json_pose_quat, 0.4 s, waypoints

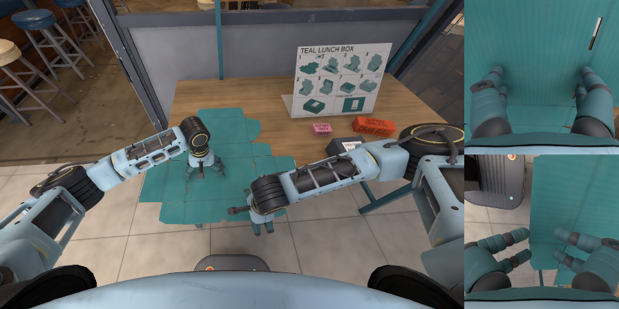R 290 -78 799, 13 0 -99, 97 20 13, 29, tips 19 -23 109, 19 22 109, -19 23 109, -19 -23 109. L 447 102 794, 1 0 -100, -10 100 0, 112, tips 19 66 131, 19 -66 131, -19 -66 131, -19 66 131. Base. Head 0 54. Camera 125 -1 1356, 58 0 -81, 0 -100 0
{"right": {"position": [0.290, -0.078, 0.799], "rotation": [0.049, 0.629, 0.775, 0.041], "gripper": 0.029, "thumb": [0.019, -0.023, 0.109], "index": [0.019, 0.022, 0.109], "middle": [-0.019, 0.023, 0.109], "ring": [-0.019, -0.023, 0.109]}, "left": {"position": [0.447, 0.102, 0.794], "rotation": [0.005, -0.048, 0.999, -0.001], "gripper": 0.112, "thumb": [0.019, 0.066, 0.131], "index": [0.019, -0.066, 0.131], "middle": [-0.019, -0.066, 0.131], "ring": [-0.019, 0.066, 0.131]}, "base": [0.000, 0.000, 0.000], "head": [0.000, 0.948]}

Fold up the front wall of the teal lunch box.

{"right": {"position": [0.277, -0.070, 0.786], "rotation": [0.075, 0.677, 0.728, 0.079], "index": [0.019, 0.023, 0.109]}, "left": {"position": [0.444, 0.103, 0.786], "rotation": [0.001, -0.049, 0.999, 0.000], "gripper": 0.101, "thumb": [0.020, 0.060, 0.132], "index": [0.019, -0.057, 0.134], "middle": [-0.019, -0.061, 0.133], "ring": [-0.019, 0.061, 0.133]}}
